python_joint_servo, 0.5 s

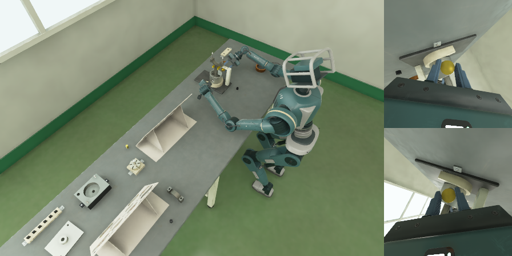R joints 55 29 -26 65 -97 75 87, 654 -191 84, 39 73 -57, -84 2 -55, 33. L joints 56 9 -21 63 -116 74 94, 662 44 86, 36 -74 -56, 84 -1 55, 33. Torso joints 279. Base. Camera -46 1217 1409, 35 -47 -81, -82 -58 -1
right.servo_j([0.966, 0.502, -0.447, 1.127, -1.689, 1.305, 1.517])
right.gripper.move(0.033)
left.servo_j([0.973, 0.153, -0.372, 1.107, -2.020, 1.294, 1.635])
left.gripper.move(0.033)
torso.move(0.279)
base.move(0.000, 0.000, 0.000)

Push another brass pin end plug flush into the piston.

right.servo_j([0.975, 0.465, -0.466, 1.081, -1.704, 1.277, 1.499])
right.gripper.move(0.025)
left.servo_j([0.985, 0.096, -0.408, 1.045, -2.049, 1.239, 1.634])
left.gripper.move(0.025)
